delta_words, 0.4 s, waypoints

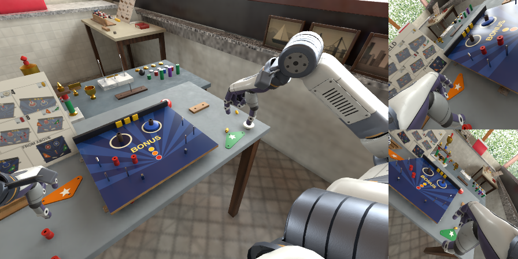R 129 329 452, 0 100 0, -71 0 71, 38, tips 15 11 125, 15 83 126, 6 43 74, -10 40 66, -22 39 60. L -368 452 260, 0 100 0, 32 0 -95, 47, tips 15 -5 124, 15 -89 125, 6 -44 74, -10 -40 66, -22 -39 59. Base. Head -39 40. Camera 1336, 0 65 76, 100 0 0

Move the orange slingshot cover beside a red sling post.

R right 0 tipaway 0 open 1t500500500i500500500m500500500r500500499l500500500 L left 21 down 2 away 53 ccw 32 open 1t500500500m499500500r500500500l500500500
